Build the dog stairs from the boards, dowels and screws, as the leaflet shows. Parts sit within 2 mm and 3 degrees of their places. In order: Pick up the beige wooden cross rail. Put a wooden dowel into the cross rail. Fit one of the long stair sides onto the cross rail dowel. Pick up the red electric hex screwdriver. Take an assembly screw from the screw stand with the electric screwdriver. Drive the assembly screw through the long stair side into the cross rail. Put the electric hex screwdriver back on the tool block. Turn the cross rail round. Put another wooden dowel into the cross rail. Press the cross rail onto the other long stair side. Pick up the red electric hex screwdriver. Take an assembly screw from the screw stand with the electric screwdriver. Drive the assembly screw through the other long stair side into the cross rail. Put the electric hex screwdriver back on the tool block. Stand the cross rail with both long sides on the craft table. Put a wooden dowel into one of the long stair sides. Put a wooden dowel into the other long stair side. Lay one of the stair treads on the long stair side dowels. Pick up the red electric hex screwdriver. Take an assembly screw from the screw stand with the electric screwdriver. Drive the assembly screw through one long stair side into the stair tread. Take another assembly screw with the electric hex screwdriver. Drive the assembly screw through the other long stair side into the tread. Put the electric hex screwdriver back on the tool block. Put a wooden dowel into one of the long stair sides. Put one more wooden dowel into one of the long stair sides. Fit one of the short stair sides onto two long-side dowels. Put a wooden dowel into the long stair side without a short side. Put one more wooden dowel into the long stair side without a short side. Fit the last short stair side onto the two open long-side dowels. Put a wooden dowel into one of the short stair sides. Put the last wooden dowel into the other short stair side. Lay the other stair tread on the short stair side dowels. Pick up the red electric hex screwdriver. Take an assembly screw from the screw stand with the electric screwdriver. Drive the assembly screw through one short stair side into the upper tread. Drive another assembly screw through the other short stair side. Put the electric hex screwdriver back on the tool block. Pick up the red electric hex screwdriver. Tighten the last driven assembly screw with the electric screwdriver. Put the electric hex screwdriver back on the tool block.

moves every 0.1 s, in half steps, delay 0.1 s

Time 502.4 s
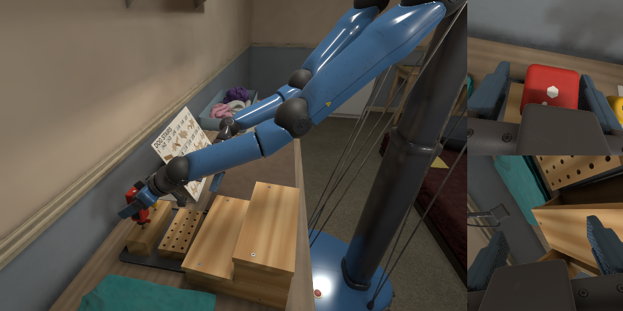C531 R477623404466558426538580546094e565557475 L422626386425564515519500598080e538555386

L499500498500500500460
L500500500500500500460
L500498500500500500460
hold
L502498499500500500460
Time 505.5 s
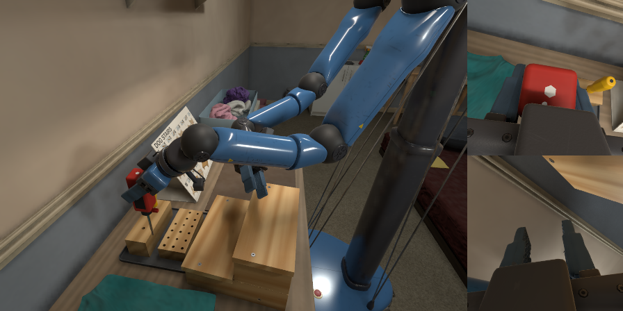C531 R516596364514531406567568532040e572557463 L444591359424563514515496599046e563572378

R503498501 L591470454
L593470458
L595470461499498498500
L595468468
L597468471497498499500
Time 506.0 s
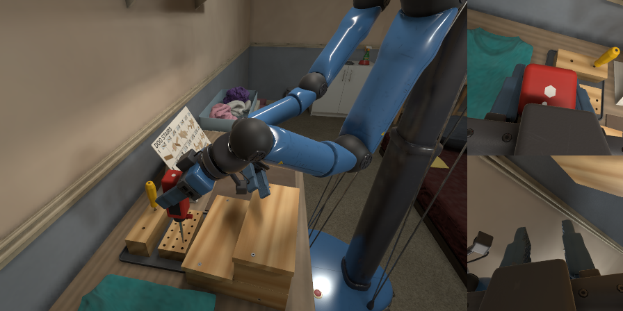C531 R517596364514530406567568531040e572557463 L466584349424564513513496599046e575576378

L597470476496498500500
L599472479496498500500
L599472484496498497500
L594478488496496497500
L584490491496496497500
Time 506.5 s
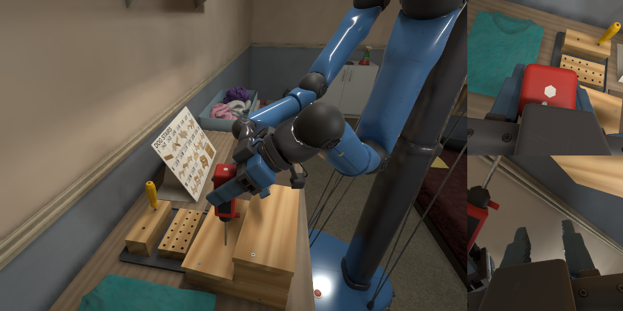C531 R517596364514530406567568531040e572557463 L493576342425565509511500599046e588580382

L556512496
L526526499499498498500
L508520498
L502508499
hold
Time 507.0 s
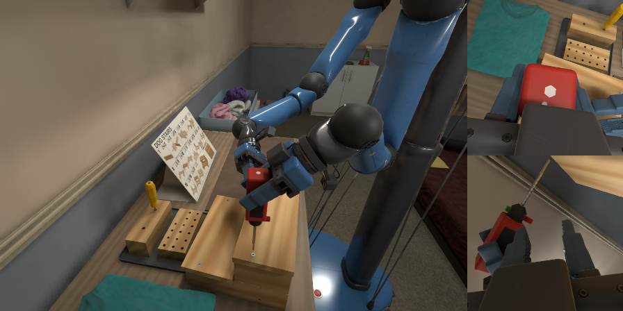C531 R517596364514530406566568531040e572557463 L506578341425566506508501600046e596581387

hold
hold
hold
L501496502
R501498502 L502496504
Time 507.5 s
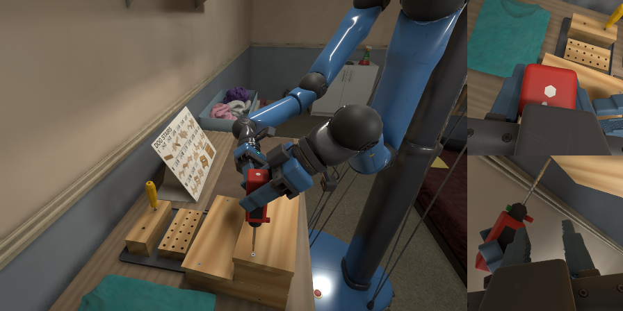C531 R517596364514530406566568531040e572557463 L506578341425566506508501600046e596581387

hold
hold
hold
R495504507503498510500 L502504495
R485510511505498520500 L503510492
R481514516507498528500 L502506495
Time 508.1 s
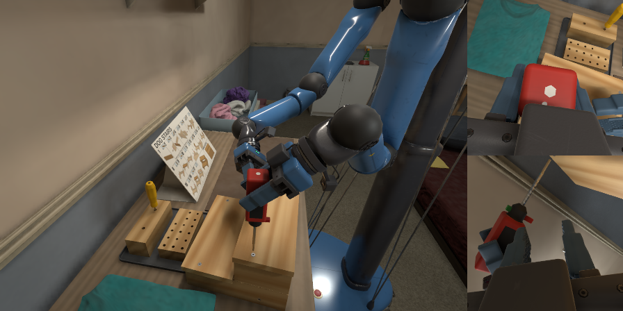C531 R516596364513532406564569532040e572557464 L506579340426567506508501600046e596581388

R478520519508498531500
R479524521509496533500
R483524519510494535500
R484524519510494535500
R484524519512494534500
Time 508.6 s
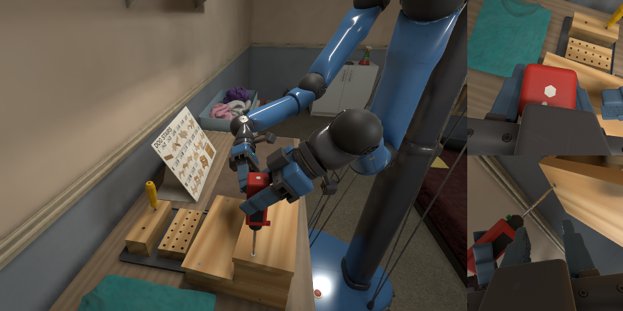C531 R511602369506542409540582540040e572558465 L506580340426566506508501600046e596581388

R485524520511494532500
R484524521511494532500
R482524522514492533500
R481522525513492532500
R481522525513492532500
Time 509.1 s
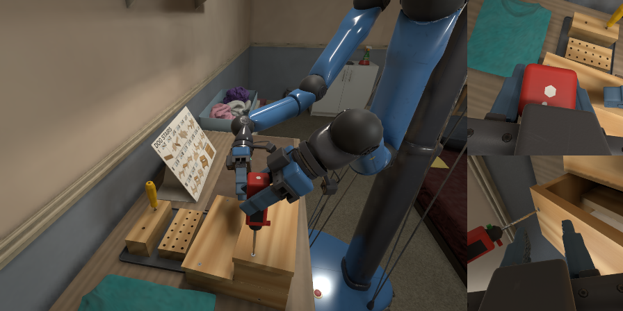C531 R505609375496553415507585552040e574560467 L506580340425566506508501600046e596581388

R480522527513492532500
R478520528515492531500
R476520529515492531500
R476518529516490532500
R477518531517490530500
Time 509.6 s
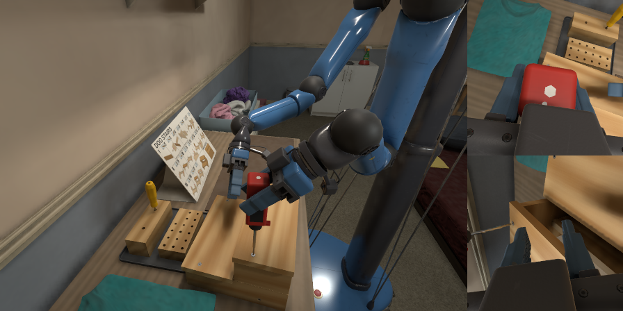C531 R500615382486560421481577561040e574561469 L506580340425566506508501600046e596581388

R475518532517490530500
R474518534517490530500
R476518534517490530500
R478518533517490530500
R482518531518490529500
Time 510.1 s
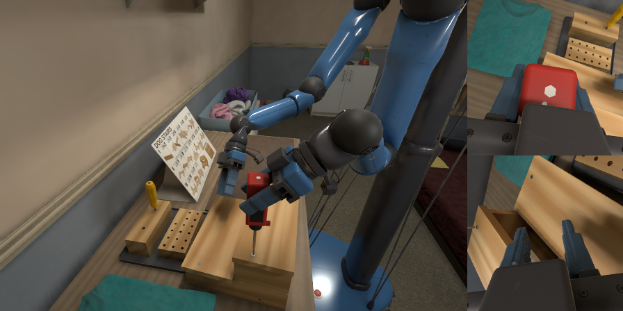C531 R492621392474566430452554569040e575563472 L506580340425566506508501600046e596581388

R483516530518490529500
R487518528518488529500
R491520527520488528500
R497520521519486526500
R502520517517486527500
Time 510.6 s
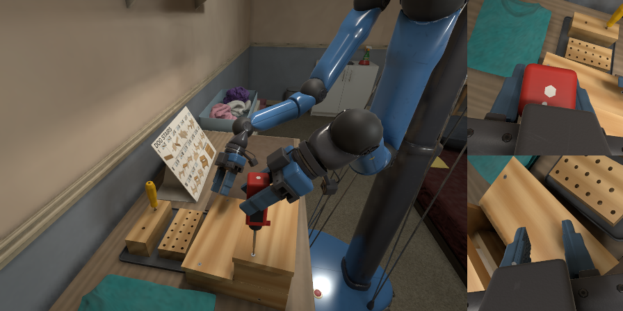C531 R488626399463570438433526569040e578565474 L506580340425566506508501600046e596581388

R509524514517486527500
R515526508517486525500
R515534504512490516500
R510542502507494510500
R503544501 L500498500
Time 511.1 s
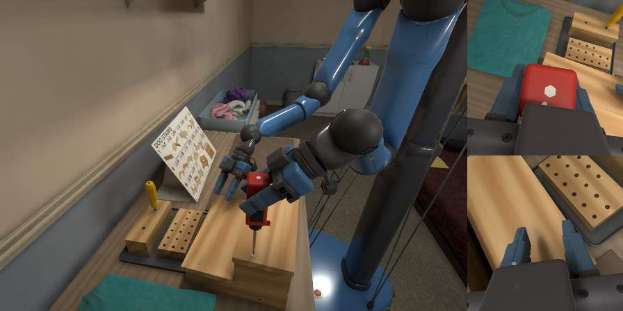C531 R491634402456570443422502563040e581568474 L506580340425566506508501600046e596581388

R501542502
R500534500500500500500
R500526500
R503514501
hold
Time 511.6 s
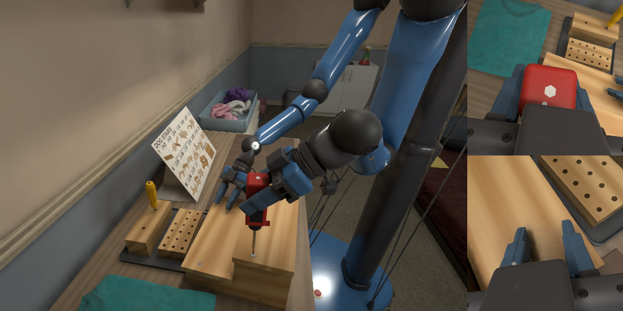C531 R490643401455569443422500562040e577564471 L506580340425566506508501600046e596581388

hold
hold
hold
hold
L497498499
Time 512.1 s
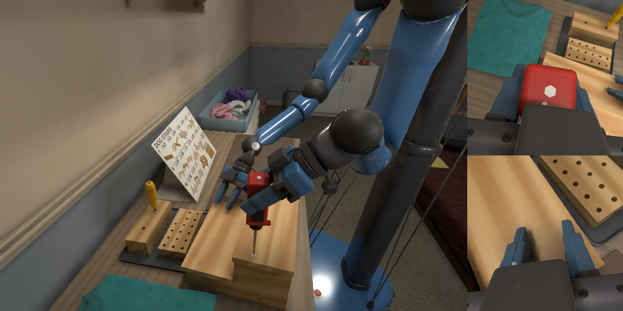C531 R491643401455568443422500562040e577564471 L506580340425566506508501600046e596581388

L496500500
hold
hold
L499502498
L499506498
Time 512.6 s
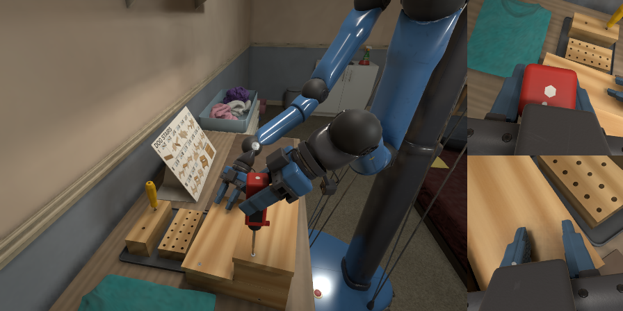C531 R491643401455568443422500562040e577564471 L506580340425566505508501600046e596581387

L500508500
L500508500
L498510501
R503512501 L498514501
hold
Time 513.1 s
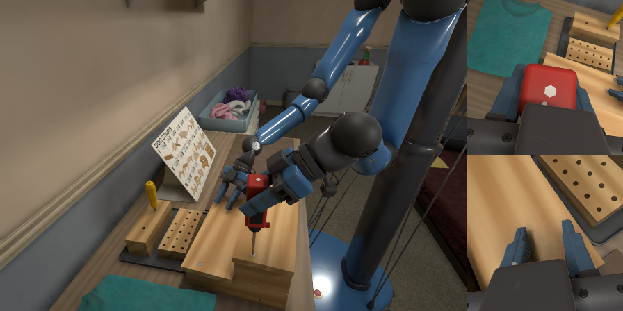C531 R491643402455568443422500562040e577564471 L506581340425566505508502600046e597581388

hold
hold
hold
hold
hold
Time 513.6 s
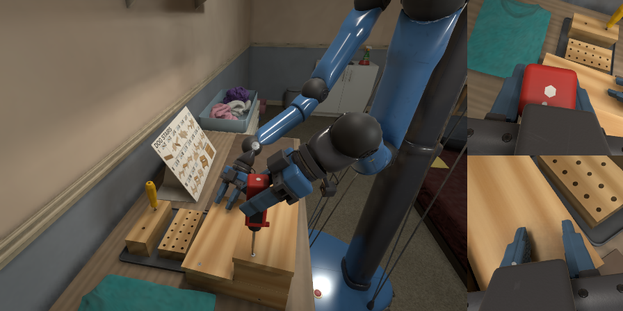C531 R491643402455568443422500562040e577564471 L506581340425566506508501600046e597581388

hold
hold
L496506497
L497498499
L498492501
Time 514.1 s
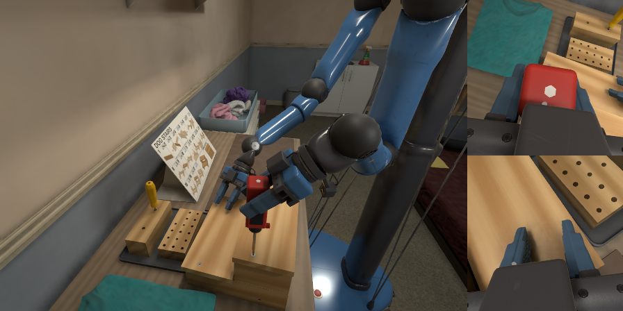C531 R491643401455568443422500562040e577564471 L506582339425566504506501600046e597581389

L499488503
L502486504
L501486502
hold
hold
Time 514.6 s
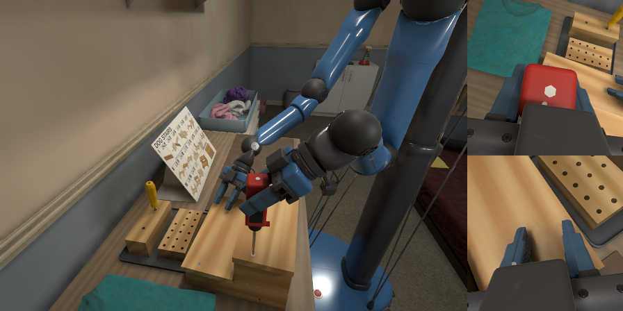C531 R491643401455568443422500562040e577564471 L506580340425566506509501600046e596581387

hold
hold
L499502498
L499502498
hold
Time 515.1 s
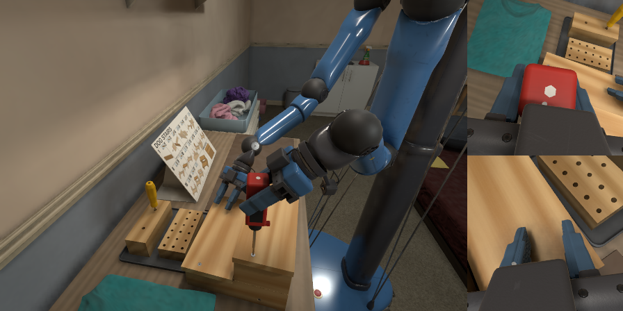C531 R490643401455568443422500562040e577564471 L506580340425566506508501600046e596581388

hold
hold
L498502501
L499506503
L499508503
L500508500
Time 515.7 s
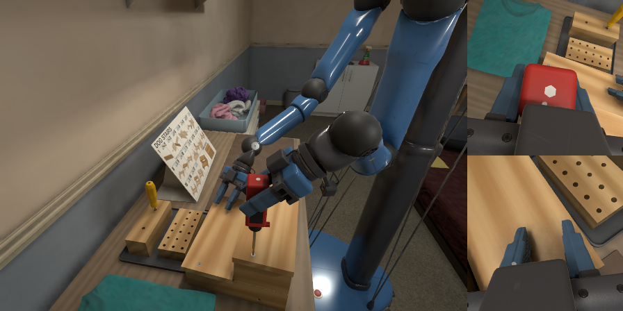C531 R490643401455568443422500562040e577564471 L506581340425566505508501600046e597581388

L500508500
L500510500
hold
hold
hold
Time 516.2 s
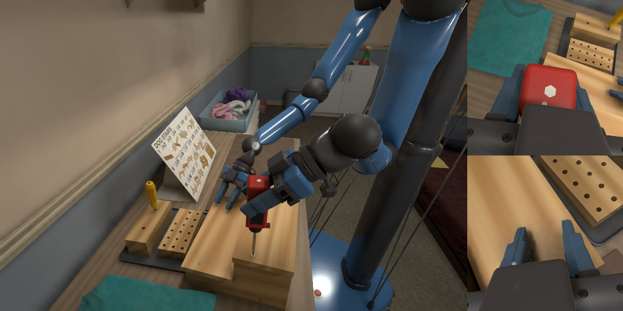C531 R491643402455568443422500562040e577564471 L506582340425566504507502600046e598581389

L496514502
L498518501
L498522501
L496526502
hold
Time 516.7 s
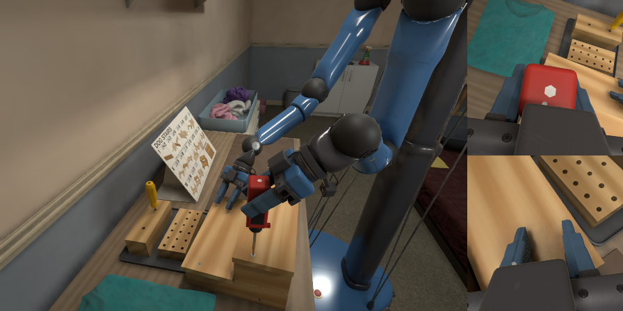C531 R491643402455568443422500562040e577564471 L506582340424565503505502600046e598581390

hold
hold
hold
hold
hold
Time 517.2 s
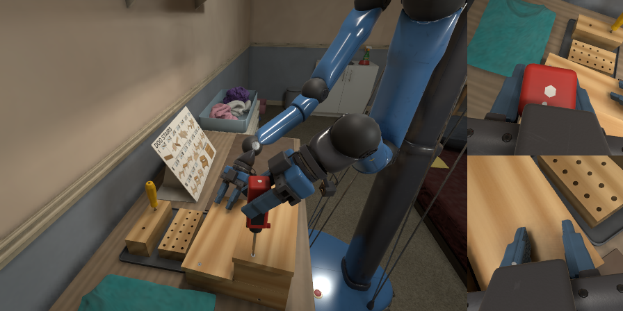C531 R491643402455568443422500562040e577564471 L506582340424565502504502600046e598581390

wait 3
L495522503
L495506503
L495490503
L496488502
L499486503
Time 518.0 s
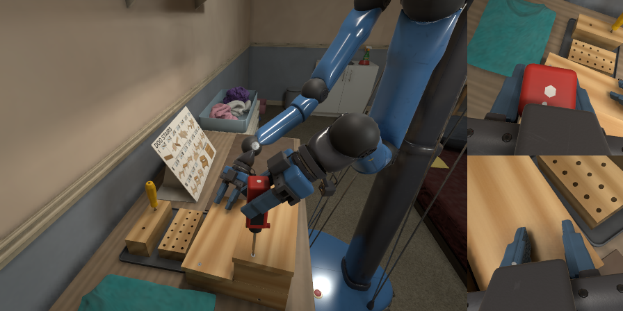C531 R490643401455568443422500562040e577564471 L505582339425566502504501600046e598581389

hold
hold
hold
R505486502 L498470501
R499464503503500496500 L490450503502500499500
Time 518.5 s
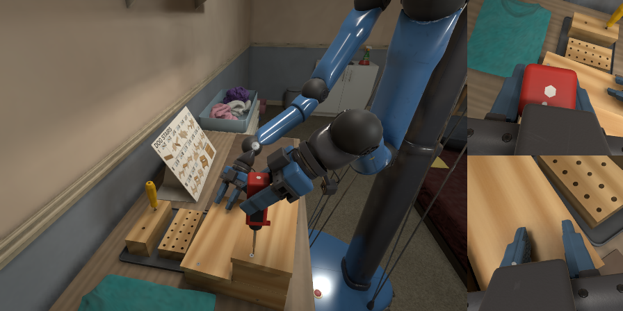C531 R491642402455569443422500562040e579565472 L506580340426566506509501600046e596581387

R480456510502500495500 L461464516502502499500
R470468521500502491500 L433494532500504500500
R476484534501508497500 L421516543501504502500
R490498538501512506500 L418528546501504502500
R500504527501508506500 L418532546501504502500
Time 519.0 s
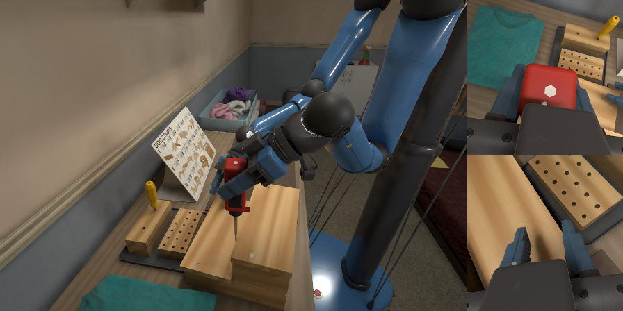C531 R486635406456571445423502564040e578566474 L493575346426567508511500599046e589580383

R503500510 L417530544501504502500
L417532544500504500500
L417534544
L418534546500502500500
L418534546501504502500
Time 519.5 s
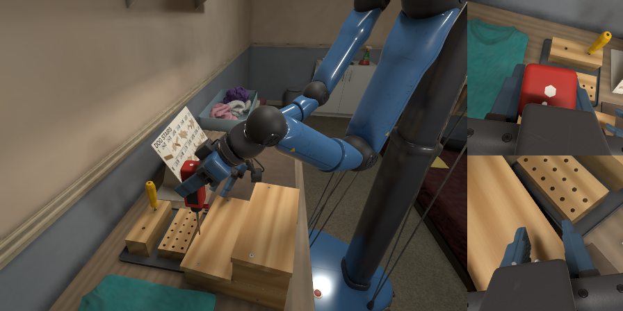C531 R486635409452570447425500567040e581568476 L470585358426566511515500599046e579578383

L419532548
L419530548500502500500
L419530548
L419530548498502501500
L419530548
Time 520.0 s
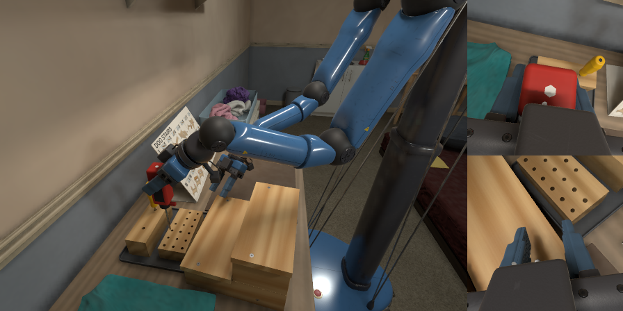C531 R486635409452570447425500567040e581568476 L446594371426566513517499599046e565573383

L419530548500502500500
L421528549
L427528546498502501500
L449532533
L476534518
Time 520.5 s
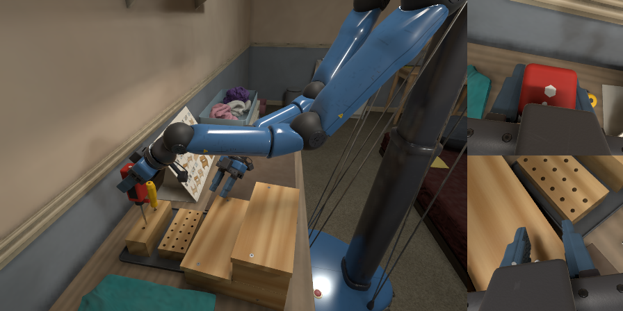C531 R486635409452570447425500567040e581568476 L424603384427566514519500598046e547563386

L493522508
R502498499
hold
L504498498
hold
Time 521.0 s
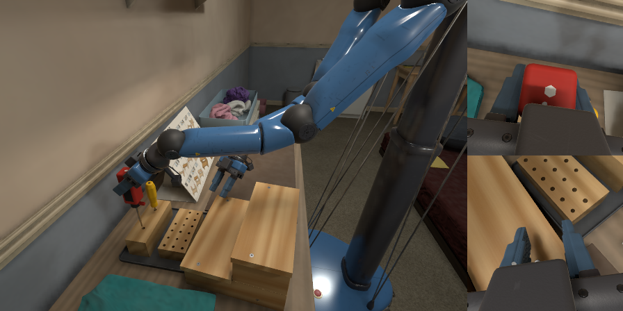C531 R486635409452570447425500567040e581568476 L420608387426566514519500598046e543559387

hold
L503496501
R500500500
hold
L503496501
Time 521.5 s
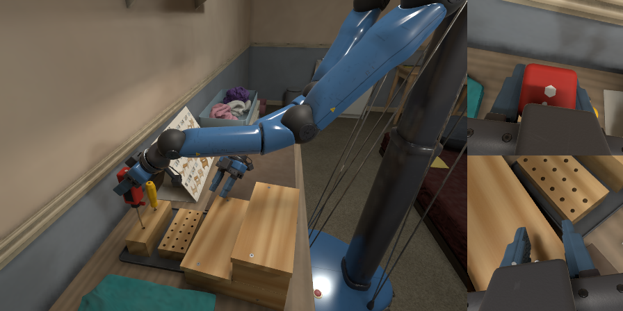C531 R486635409453570447425500567040e581568476 L420608387426566514519500598046e543560387

hold
hold
L503506501
L503512501
L503516501
L502514499
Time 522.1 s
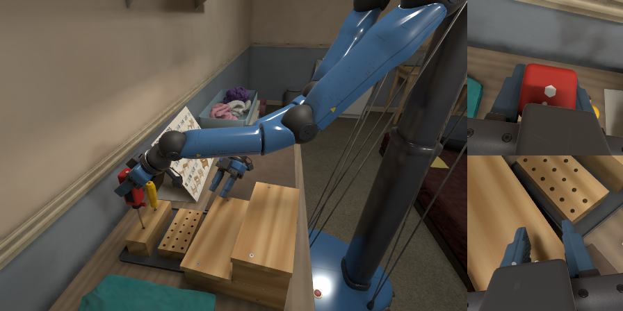C531 R486635409452570447425500567040e581568476 L421610387426566514519500598046e543560387

L502516499
L502514499
hold
hold
hold
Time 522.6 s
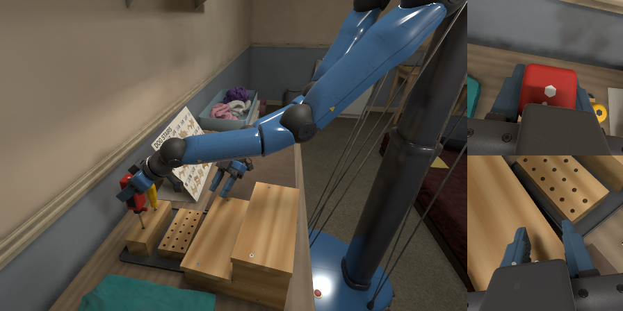C531 R486635409453570447425500567040e581568476 L421614387426566514519501598046e542559387

hold
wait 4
L503504501
L503514501
L500520500
L500522500
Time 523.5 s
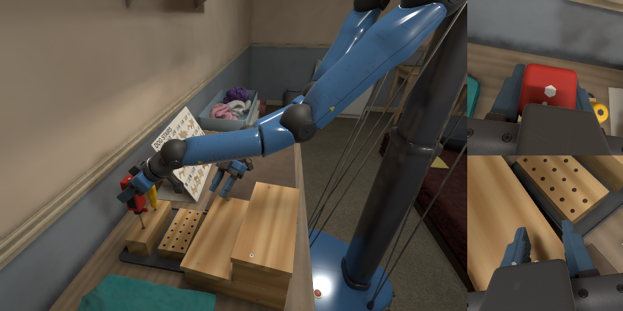C531 R486635409452570447425500567040e581568476 L421616387426566514519500598046e541558387

L502530499
L503536501
L501530502
L501520502
L503510501
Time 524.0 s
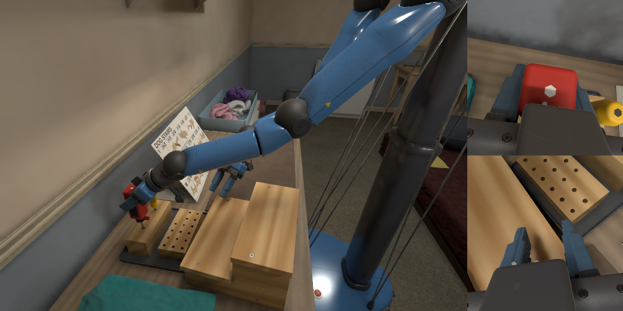C531 R486635409452570447425500567040e581568476 L421625387426566514519501598046e537554386

hold
hold
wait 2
L500498500500500500534
hold
hold
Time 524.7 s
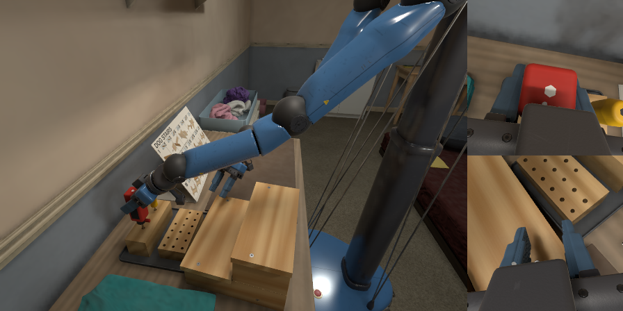C531 R486635409452570447425500567040e581568476 L421626387426566514519501598046e536554386

hold
hold
hold
R500500500
hold
hold
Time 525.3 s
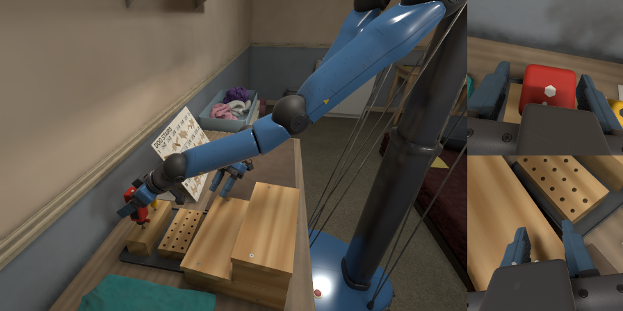C531 R486635409452570447425500567040e581568476 L421626387426566514519501598080e537554386

hold
R487484495500498504540 L517484498
R474470488499496507540 L533468495
R473458484500496509540 L545460492
R479456484501498511540 L548454488500500500514
R488468488500498509532 L538444491501500502500
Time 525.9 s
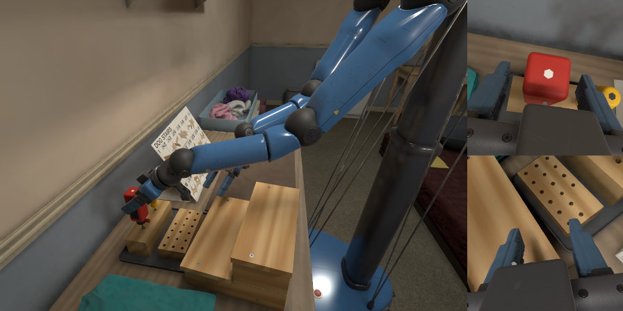C531 R481629407450567446424496565070e578566475 L428619386426566514519501598080e551566387

R496488495 L521432497500502509500
L490426507498504514500
L462428518495504518500
R501500502 L454432520493502519500
L463446515494502516500
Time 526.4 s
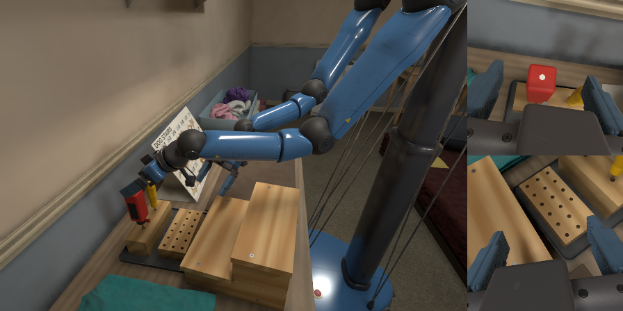C531 R480626406448566445424494564094e578566474 L427601387420558514521505598094e553567388

L479464508496502511500
L495486503
hold
hold
hold
